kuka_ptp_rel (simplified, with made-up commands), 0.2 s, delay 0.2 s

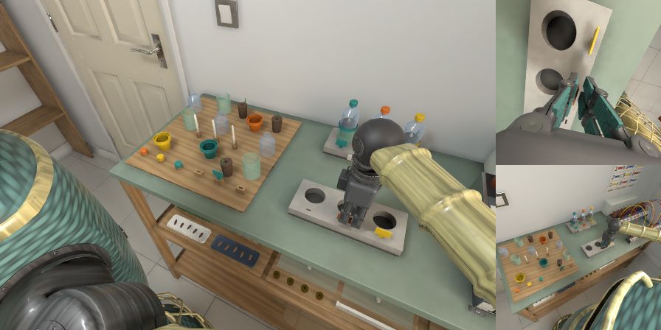R joints 122 76 60 127 96 87 -49, 559 -385 68, 0 -1 -100, -99 -13 0, 12. Torso joints 560. Camera 120 -429 627, 56 45 -70, 59 -81 -5

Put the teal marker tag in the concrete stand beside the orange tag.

PTP_REL {A1 1.10, A2 -2.07, A3 0.82, A4 0.87, A5 2.09, A6 0.35, A7 2.63}
